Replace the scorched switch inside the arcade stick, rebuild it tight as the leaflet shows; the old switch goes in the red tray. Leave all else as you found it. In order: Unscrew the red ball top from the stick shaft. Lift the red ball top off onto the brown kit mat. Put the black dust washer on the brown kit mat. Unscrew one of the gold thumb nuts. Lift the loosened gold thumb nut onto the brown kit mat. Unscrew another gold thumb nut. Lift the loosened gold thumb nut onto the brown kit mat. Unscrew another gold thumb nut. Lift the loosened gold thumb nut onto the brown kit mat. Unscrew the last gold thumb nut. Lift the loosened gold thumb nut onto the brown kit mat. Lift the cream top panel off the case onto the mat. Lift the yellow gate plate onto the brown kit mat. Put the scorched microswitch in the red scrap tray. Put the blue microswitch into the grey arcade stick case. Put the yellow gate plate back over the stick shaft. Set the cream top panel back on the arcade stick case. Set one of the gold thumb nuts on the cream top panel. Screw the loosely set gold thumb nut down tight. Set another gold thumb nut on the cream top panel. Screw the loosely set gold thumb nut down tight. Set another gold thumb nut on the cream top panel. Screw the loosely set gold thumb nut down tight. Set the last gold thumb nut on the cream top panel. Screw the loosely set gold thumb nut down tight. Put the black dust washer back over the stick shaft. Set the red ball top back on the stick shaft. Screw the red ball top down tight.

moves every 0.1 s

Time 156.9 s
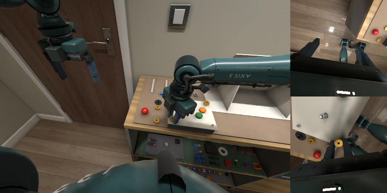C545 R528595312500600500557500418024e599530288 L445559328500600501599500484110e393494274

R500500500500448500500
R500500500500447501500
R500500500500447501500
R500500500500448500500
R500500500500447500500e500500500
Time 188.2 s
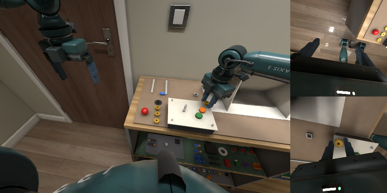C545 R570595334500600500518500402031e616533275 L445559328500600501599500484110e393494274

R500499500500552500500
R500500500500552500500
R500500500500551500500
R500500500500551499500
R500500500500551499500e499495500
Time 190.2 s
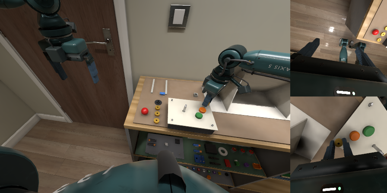C545 R570595334500600500432500426024e616531275 L445559328500600501599500484110e393494274

R500500500500449501500
R501500500500449501500e500500500
R501500500500449500500
R500500500500448500500
R500500500500448500500
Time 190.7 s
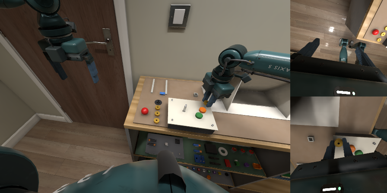C545 R570595334500600500524500403024e616532275 L445559328500600501599500484110e393494274

R500500500500449501500
R500500500500449501500
R501500500500449500500e500501500
R501500500500448500500
R500500500500449500500
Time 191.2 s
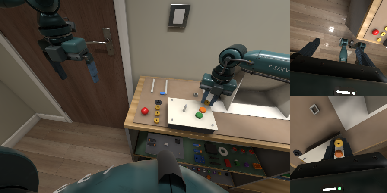C545 R570595334500600500594500466024e616533275 L445559328500600501599500484110e393494274

R500500500500449501500e501500499
R500500500500460501500
R500500500500481500500
hold
hold
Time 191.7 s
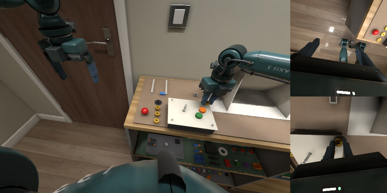C545 R570595334500600500599500511024e616534275 L445559328500600501599500484110e393494274

R501500500500500500514
R501500500500500500507
R500500500
hold
R499500500500504500500
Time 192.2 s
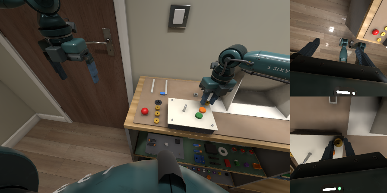C545 R570595334500600500599500511031e616534275 L445559328500600501599500484110e393494274

R500500500500522500500
R500500500500541500500
R500500500500550500500
R500500500500551500500e500495499
R500500500500551499500
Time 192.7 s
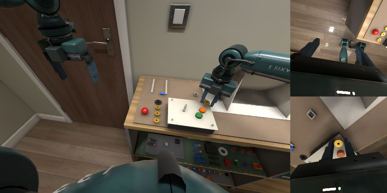C545 R570595334500600500576500435031e616533275 L445559328500600501599500484110e393494274

R500499500500551499500
R500500500500551500500
R500500500500552500500
R500500500500552500500
R500500500500551500500e499497501
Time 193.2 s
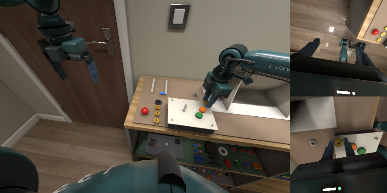C545 R570595334500600500488500401031e616532275 L445559328500600501599500484110e393494274

R500500500500551500500
R500500500500551500500
R500500500500551499500e499496500
R500500500500551499500
R500500500500551500500
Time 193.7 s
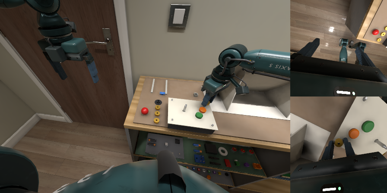C545 R570595334500600500411500454031e616530275 L445559328500600501599500484110e393494274

R500500500500548500500
R500500500500530500500
R500500500500510500500
hold
R500500500500500500489
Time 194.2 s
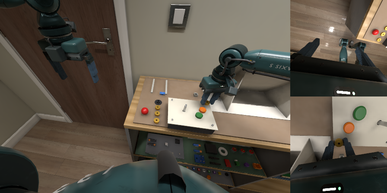C545 R570595334500600500401500489031e616530275 L445559328500600501599500484110e393494274

hold
hold
hold
R500500500500496500500e499495500
R500500500500478500494
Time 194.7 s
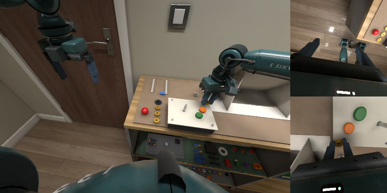C545 R570595334500600500402500482024e616529275 L445559328500600501599500484110e393494274

R500500500500459500500
R501500500500450500500
R500500500500449500500
R500500500500449500500
R500500500500448501500
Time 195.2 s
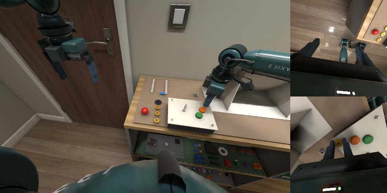C545 R570595334500600500457500410024e616531275 L445559328500600501599500484110e393494274

R500500500500448501500e501500499
R500500500500449501500
R500500500500449500500
R500500500500449500500
R500500500500449501500
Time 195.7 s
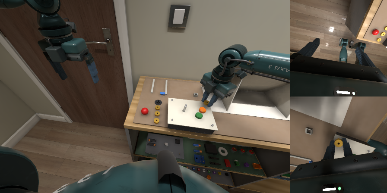C545 R570595334500600500551500414024e616533275 L445559328500600501599500484110e393494274

R500500500500448501500
R500500500500448500500e499499501
R500500500500449500500
R500500500500449501500
R500500500500452501500
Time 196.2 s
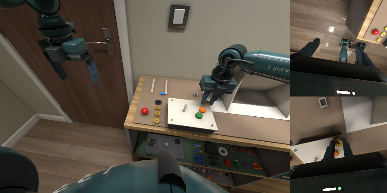C545 R570595334500600500600500494024e616534275 L445559328500600501599500484110e393494274

R501500500500471500500
R501500500500490500500
hold
hold
R500500500500500500515
